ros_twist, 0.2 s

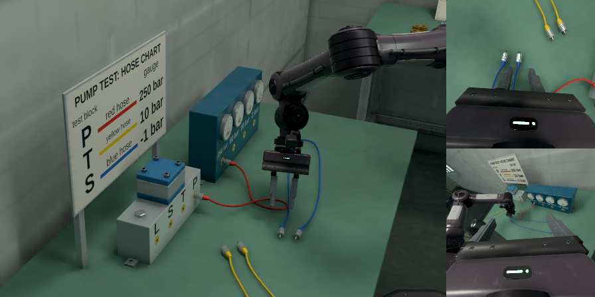R 361 -60 513, 44 75 -50, 66 -64 -38, 110. L 400 432 64, -17 47 -87, 94 33 0, 34. Base. Camera -76 1661 887, 41 -79 -46, -88 -48 4

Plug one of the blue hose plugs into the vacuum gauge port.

right_twist: {linear: {x: 0.000, y: 0.000, z: 0.000}, angular: {x: 0.00, y: 0.00, z: 0.00}}
right_gripper: {position: 0.110}
left_twist: {linear: {x: -0.043, y: 0.080, z: -0.093}, angular: {x: 0.03, y: -0.02, z: 0.00}}
left_gripper: {position: 0.026}
cmd_vel: {linear: {x: 0.000, y: 0.000}, angular: {z: 0.00}}
